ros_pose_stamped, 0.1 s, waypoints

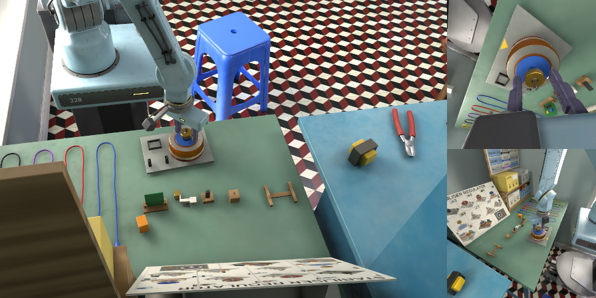R 362 223 79, 0 0 -100, 68 73 0, 42. Base. Camera 1067 154 875, -61 16 -78, 20 98 5
pose: {position: {x: 0.3624, y: 0.2231, z: 0.0787}, orientation: {x: -0.367, y: -0.930, z: -0.001, w: 0.001}}
gripper: {position: 0.0418}
base: {forward: 0.0000, left: 0.0000, turn_left: 0.000}

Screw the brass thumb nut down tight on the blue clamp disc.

pose: {position: {x: 0.3724, y: 0.2184, z: 0.0782}, orientation: {x: -0.099, y: -0.995, z: -0.003, w: -0.002}}
base: {forward: 0.0003, left: 0.0001, turn_left: 0.000}
